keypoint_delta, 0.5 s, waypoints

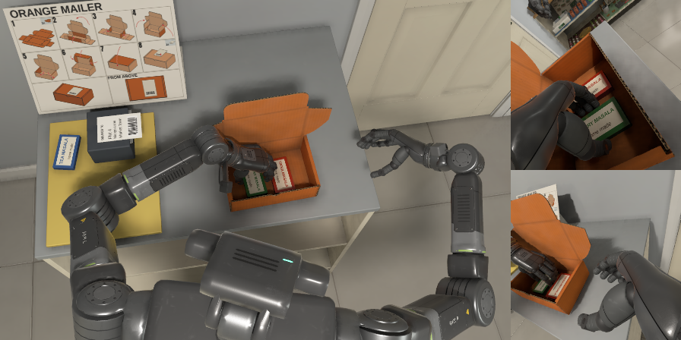R 307 1102 539, -76 62 -21, -27 0 96, 70, tips 15 4 124, 21 90 125, 4 89 125, -13 90 122, -28 92 108. L 26 1225 534, 1 100 -3, -98 0 -21, 55, tips 15 -12 124, 21 -82 125, 4 -82 125, -13 -82 122, -28 -79 109. Base. Camera 2048, 2 91 42, 100 -2 0

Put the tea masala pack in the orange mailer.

R500500500501500495499500504t500500500i500500500m500500500r500500500l500500500 L527385501492500499509500502t500505500i500497500m500496500r500495500l500491500 B500500500
